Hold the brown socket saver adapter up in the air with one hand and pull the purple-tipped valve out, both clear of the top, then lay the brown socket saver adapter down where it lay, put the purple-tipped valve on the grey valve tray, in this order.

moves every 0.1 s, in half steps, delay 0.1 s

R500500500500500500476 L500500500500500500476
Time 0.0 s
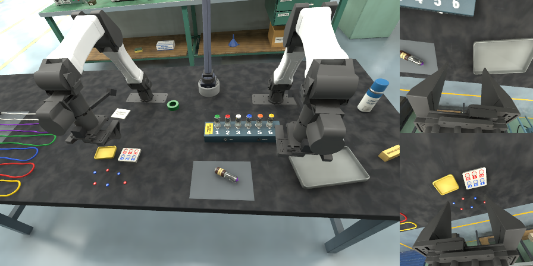C549 R411627361501600502599499488075 L558627343499600502599501488075

R510500498498496498500 L495498503499496504500
R527502494493490497500 L488496509498492509500
R548504487489480494500 L475492518496486517500
R572502484484472493500 L464484522493480526500
R586500481479466490500 L456478524491476533500
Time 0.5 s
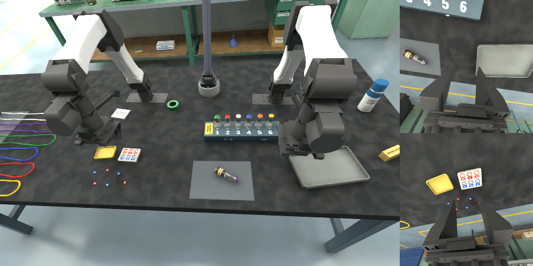C549 R417628359503600499600497495051 L554627345493600501600507493051

R592498480477466491500 L454476524489474533500
R592498480477464491500 L455478526489472533500
R592500480477464491500 L457480528491472533500
R588502483479464490500 L458480525491472535500
R588500481479464490500 L458480523491474535500
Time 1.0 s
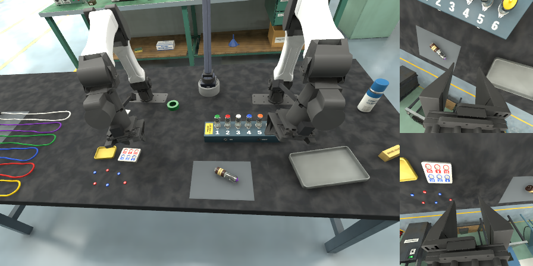C549 R439630354513598484596491526051 L543623352466593489593535514051

R588500479479464490500 L456480524491474535500
R590502479479464488500 L455478526491474533500
R588504481479464488500 L456478526491474533500
R588506483479464490500 L456478526491474535500
R588506483479464490500 L455480526491474535500
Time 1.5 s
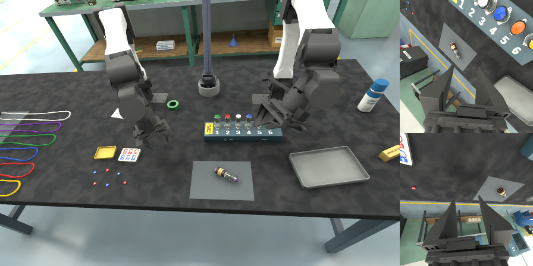C549 R458631349527593474585490552051 L533618357447581474576559528051

R590508483479464490500 L451480527491474535500
R588514483482464492500 L451480527491476535500
R590520483484464493500 L451480527491476535500
R590522481484462493500 L453480529493476534500
R593520476482462492500 L453480531493476534500
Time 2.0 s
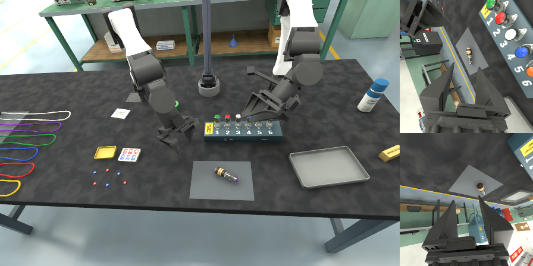C549 R476631345539587469569495573051 L524615362436565458553576536051

R587520475482468492500 L457482528493476532500
R575528476484474491500 L458484525493476532500
R555532482490482494500 L464486522492478528500
R534532487 L471490518494482522500
R519526494 L480494512497488515500
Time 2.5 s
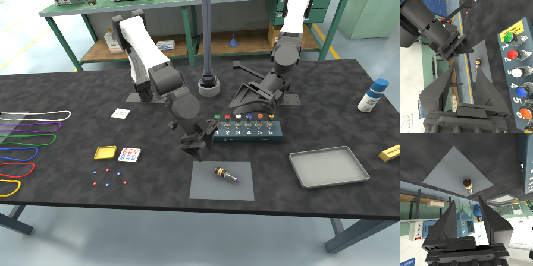C549 R492638341549581469553500585051 L514610368432544442524589539051

hold
hold
hold
R525524491500494502500
R541540481501492504500
R548552475501492506500
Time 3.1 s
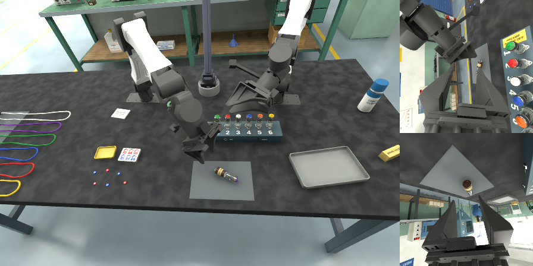C549 R493639340550581469552500585051 L512610369432542440521590539051

R542552477501494506500
R533548481499496506500
R523546485
R516542488
R512534489
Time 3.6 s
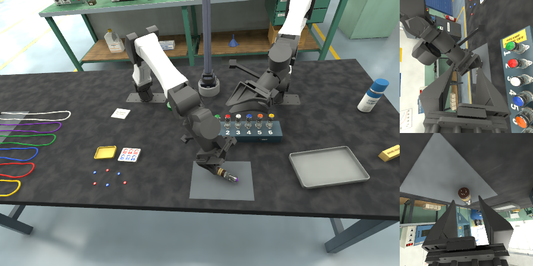C549 R501649336548583472550501587051 L512610369432542440521590539051

R509522492
hold
hold
hold
R505510497498498500460
R505510497498498500460
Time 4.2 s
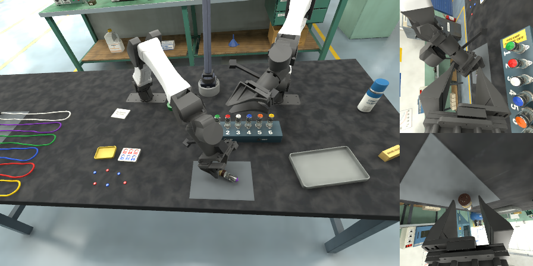C549 R502653336548583472549501587051 L512610369432542440521590539051

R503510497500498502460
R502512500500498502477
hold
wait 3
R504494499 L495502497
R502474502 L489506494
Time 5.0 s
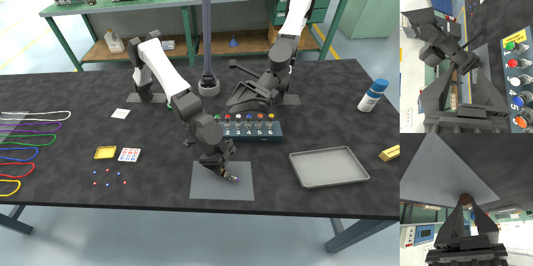C549 R502653335548583472549501587022 L512610369432542440521590539051

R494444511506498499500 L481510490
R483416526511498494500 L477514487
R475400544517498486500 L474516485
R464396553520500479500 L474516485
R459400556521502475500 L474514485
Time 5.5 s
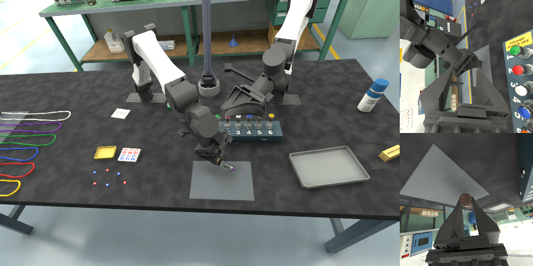C549 R498643342550585483548489587024 L508612366432542440521590539051

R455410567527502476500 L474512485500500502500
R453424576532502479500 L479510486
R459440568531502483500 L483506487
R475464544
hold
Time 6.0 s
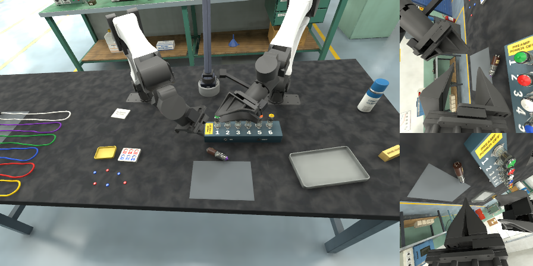C549 R488626356563578499545464582000 L504615364431542441521590539051

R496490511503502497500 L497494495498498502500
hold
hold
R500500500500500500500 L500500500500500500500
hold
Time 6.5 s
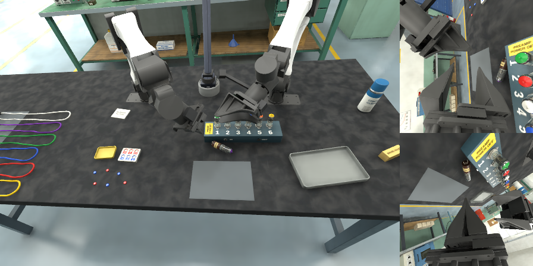C549 R488626356563578500545464582000 L504615363431542440521590539051

hold
hold
hold
R498498500500500500540 L500500500502500500490
R495496503503500495540 L502504498507500496500
R489492506507498492540 L503508497514500491500
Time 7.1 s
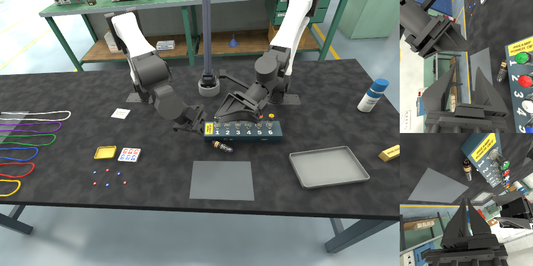C549 R488626356563578500545463581028 L504615363432543441521589541041

R482488510511498485523 L505512493524500487500
R474484514515496483500 L508512490531500483500
R472480514516496480500 L510516488537502480500
R475478516516496478500 L512518489537502480500
R476478513516496478500 L512518491537502480500
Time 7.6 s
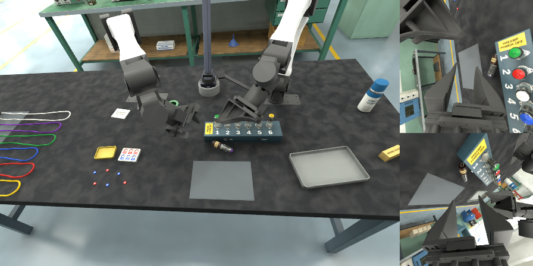C549 R483623358571570509539451578051 L505619362438563453531575559041

R476480511514496479500 L512518491537502480500
R479484509512496481500 L510516492539502479500
R485488505509498486500 L512516491539502479500
R492494502506498490500 L512516491539502479500
L512518491539502479500
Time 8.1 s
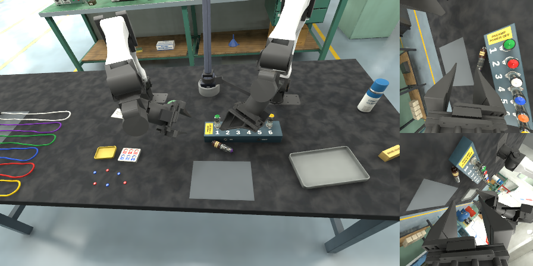C549 R479619361579559517530439574051 L508624360451583475542548577041

L511518494539502479500
L511518494539500479500
L513522493537500480500
L514528491537500480500
L511538494531502483500
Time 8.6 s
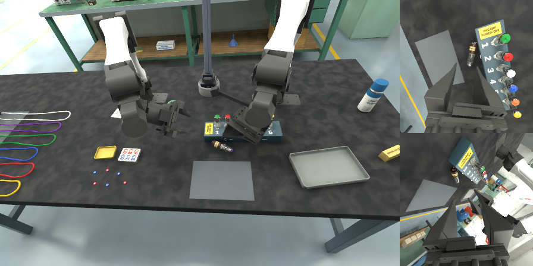C549 R478619361579559517529439573051 L511629359467594506548512587041

L505546495522502487500
L502544498512500491500
L502532498
L502520498
hold
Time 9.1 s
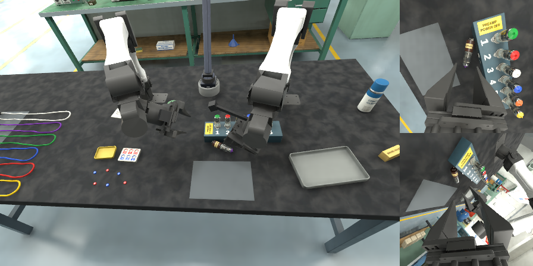C549 R478619361579559517529439573051 L511636358471595515549501587041

hold
hold
L503536503503500495500
L501558506
L500572508503500495500
L494570511501502496500
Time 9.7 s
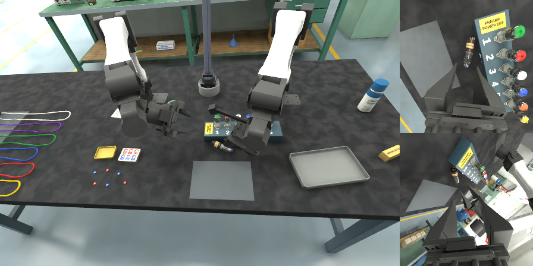C549 R478619361579559517529439573051 L511642359472595516549500587041

L490564512
L490558512
L494548510
L497538507
L499526506
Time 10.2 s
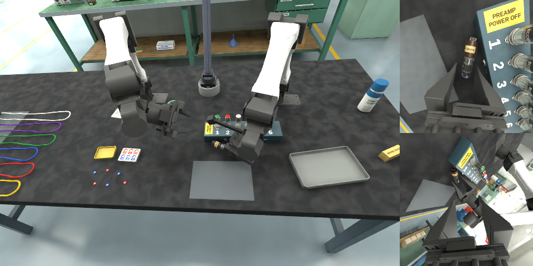C549 R478619361579559517529439573051 L509652360473595515550500587041

hold
hold
L498504502501500496493
L496494501500500498500
L493486495496500499500
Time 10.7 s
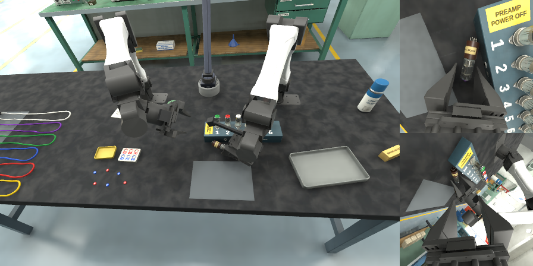C549 R478619361579559517529439573051 L509654361473595516550499587034

L492480490
L492478490492500502500
L494482491494500501500
hold
L495486495496500501466
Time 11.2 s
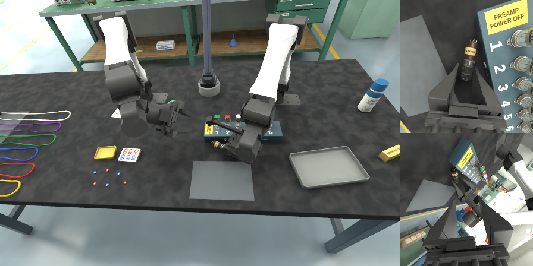C549 R478619361579559517529439573051 L509652360473595515550500587034

hold
hold
hold
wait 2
L498474490
L499458484494500501500
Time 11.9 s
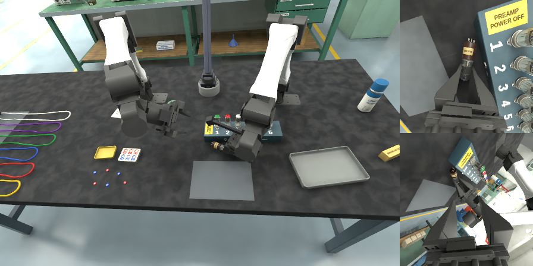C549 R478619361579559517529439573051 L509652360473595515550500587021

L496430474488500503500
L495410468481500506500
L496412470472500510500
L500430480466498512500
R509500492 L501446485462498512500
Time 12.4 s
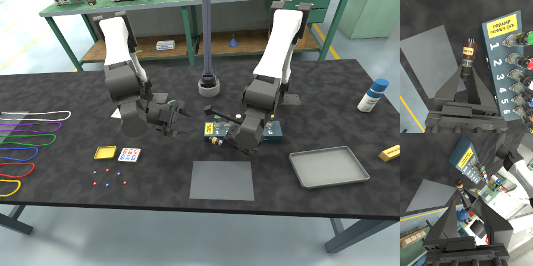C549 R478619361579559517529439573051 L507637355469595501549515586021

R516498488 L502458489462498512500
R527496482 L502464491462496512500
R539496479 L500464492462496512500
R546496478503500497500 L498462492462496512500
R546496476 L496462493462498514500
